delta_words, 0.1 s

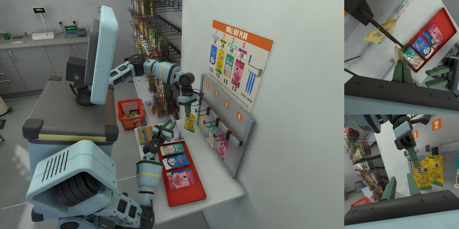R -5 656 815, 48 -10 87, 87 -1 -49, 30. L 92 643 867, 6 97 -25, -70 -14 -70, 2. Base. Camera 1674, 0 59 80, 100 0 0

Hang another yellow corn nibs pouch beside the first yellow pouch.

R right 1 up 2 away 9 tipaway 1 ccw 1 tipright 1 L right 4 away 2 tipaway 1 ccw 1 close 2 B500500500
